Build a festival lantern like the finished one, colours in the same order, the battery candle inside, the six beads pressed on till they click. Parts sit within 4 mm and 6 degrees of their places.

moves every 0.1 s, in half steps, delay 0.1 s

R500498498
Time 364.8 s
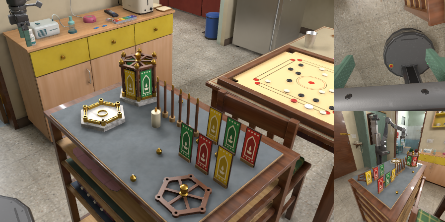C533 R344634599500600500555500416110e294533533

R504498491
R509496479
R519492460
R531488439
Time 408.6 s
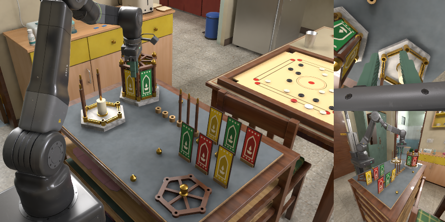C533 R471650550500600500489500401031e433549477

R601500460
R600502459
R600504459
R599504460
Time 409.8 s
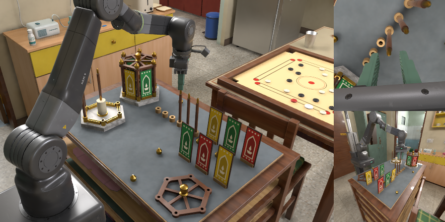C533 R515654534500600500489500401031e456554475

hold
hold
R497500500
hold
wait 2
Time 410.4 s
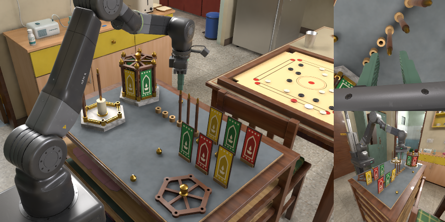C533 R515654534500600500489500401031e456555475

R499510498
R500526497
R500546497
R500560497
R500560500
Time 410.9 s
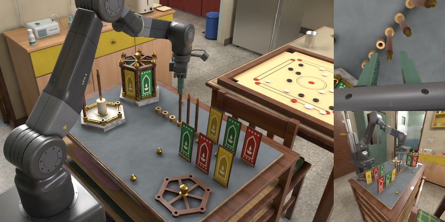C533 R515660534500600500489500401031e457556477

R499550498
R499536498
R499526498
R499514498
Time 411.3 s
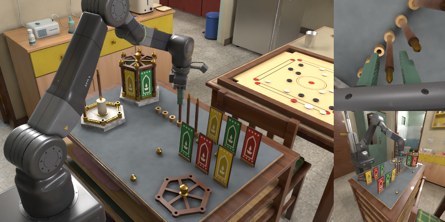C533 R515671534500600500489500401031e460561480

hold
hold
R500498497500500500469
hold
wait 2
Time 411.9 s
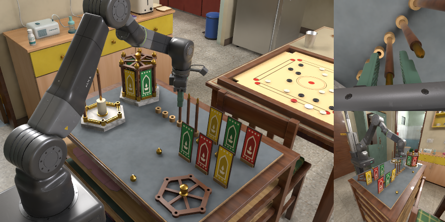C533 R515673534500600500489500401031e460562481

hold
hold
R499496498
R499484498
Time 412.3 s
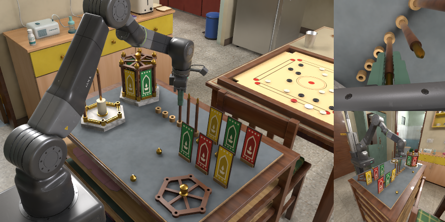C533 R515673534500600500489500401011e460562481

R496470498
R488452497
R473442496
R440452492
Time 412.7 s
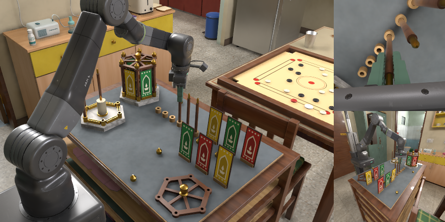C533 R514667534500600500489500401011e458559479

R409468491
R393478491
R392484489
R393490488
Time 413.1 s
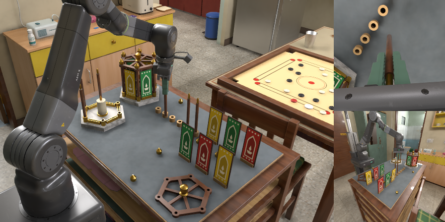C533 R497659533501600500489500401011e447550473

R393490488
R392492486
R392492486
R393494488
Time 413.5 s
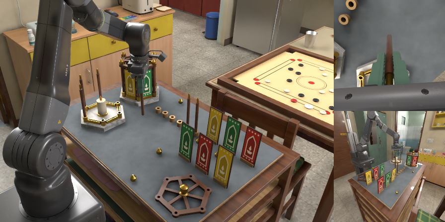C533 R474658531501600500489500401011e435543467

R393494488
R394498489
R399500488
R417504489
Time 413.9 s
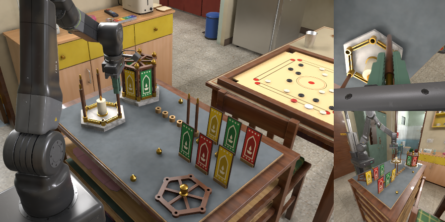C533 R450657528501600500489500401011e424539462

R440508492
R468516495
R488520497
R496514498
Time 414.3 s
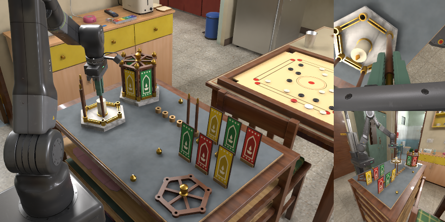C533 R437659527501600500489500401011e418538461

hold
hold
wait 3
R503500498
hold
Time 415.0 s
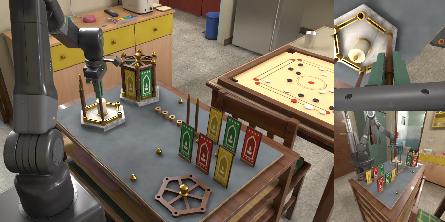C533 R436661527500600500489500401011e418539462

hold
R502498499
hold
hold
R498500497
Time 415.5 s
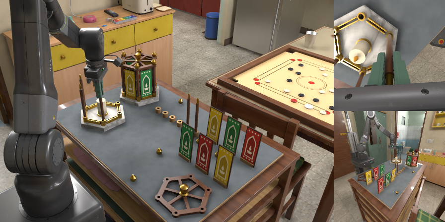C533 R437661527500600500489500401011e418539462

R498504497501500502500
R500508497
R500512497
R500518497
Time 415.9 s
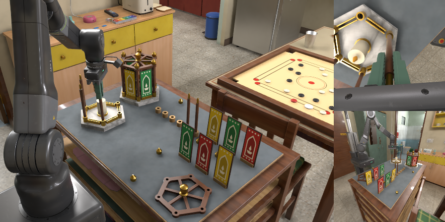C533 R436663527500600500489500401011e419539463

R500522497500500500500
R500522497
R500520497
R500512497
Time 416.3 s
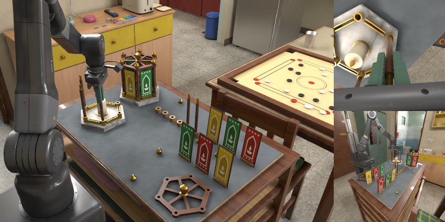C533 R436667527499600500489500401011e419541466

hold
hold
R502500499500500500517
hold
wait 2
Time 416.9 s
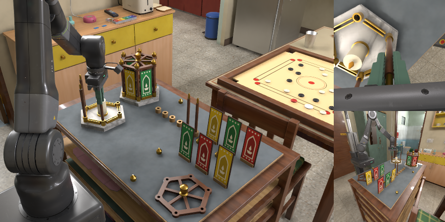C533 R436668527499600500489500401019e419541467

hold
R499498498
R499490498
R500476497
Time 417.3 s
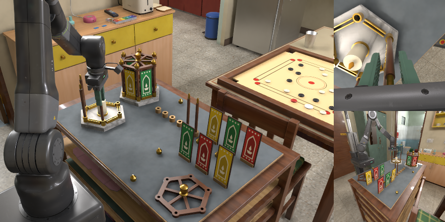C533 R436668527500600500489500401028e419541467

R503450498500500500503
R505422496
R529420498
R572444497
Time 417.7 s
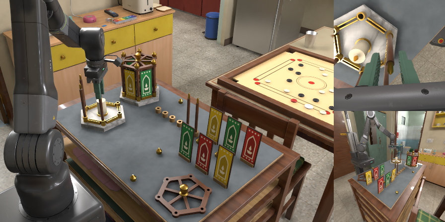C533 R437658527500600500489500401028e419538460

R604472496
R614488496
R616494498
R616496498
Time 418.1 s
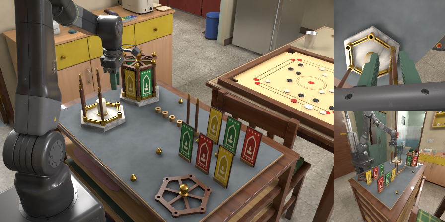C533 R456650527499600500489500401031e426537458

R614498496
R614500496
R614500496
R614502496
